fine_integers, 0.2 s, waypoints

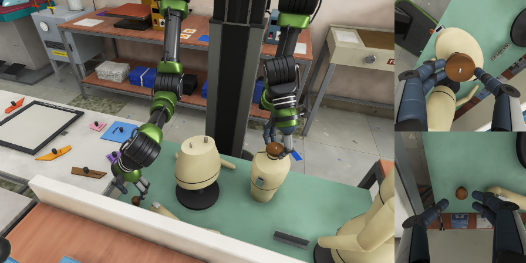R 644 -175 69, 0 0 -100, -8 100 0, 42, tips 0 -30 145, 12 29 146, -12 29 146. L 448 246 234, -2 2 -100, 84 54 -1, 49, tips 0 33 145, 12 -34 147, -12 -32 146. Base. Camera 1017 173 742, -72 -23 -65, -31 95 1
64385,-17508,6852,-1207,31380,-70,4206,0,-2992,14514,1151,2923,14641,-1152,2923,14641,44830,24642,23369,-14964,-27244,-147,4922,0,3350,14514,1151,-3376,14652,-1152,-3190,14619,0,0,0

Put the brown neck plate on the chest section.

64388,-17508,6852,-1207,31379,-63,4266,0,-3046,14491,1151,2971,14617,-1152,2971,14617,44830,24638,23327,-14962,-27249,-146,3404,0,2152,14311,1151,-2281,14453,-1151,-2304,14431,2,-14,-1
